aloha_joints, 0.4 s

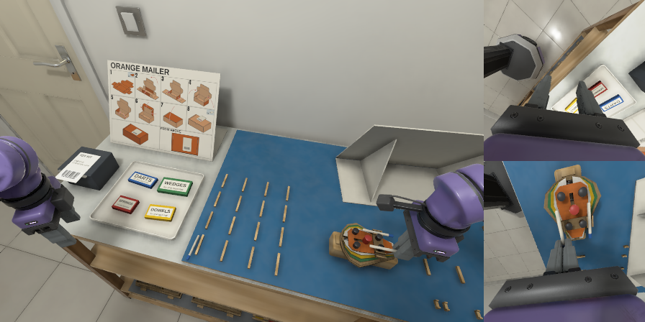R joints 147 89 34 133 56 110 -71, 366 -327 121, 0 0 -100, 98 -18 0, 6. L joints 149 104 42 128 -44 -134 11, 358 399 146, 0 0 -100, 93 37 0, 50. Torso joints 727. Base. Camera 130 5 624, 69 4 -72, 6 -100 0
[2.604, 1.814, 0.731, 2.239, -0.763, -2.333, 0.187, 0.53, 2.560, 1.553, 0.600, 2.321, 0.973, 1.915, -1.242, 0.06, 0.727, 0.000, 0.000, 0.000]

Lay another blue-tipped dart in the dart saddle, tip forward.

[2.603, 1.815, 0.731, 2.239, -0.763, -2.333, 0.187, 0.53, 2.517, 1.585, 0.559, 2.312, 0.974, 1.814, -1.222, 0.00, 0.727, 0.000, 0.000, 0.000]
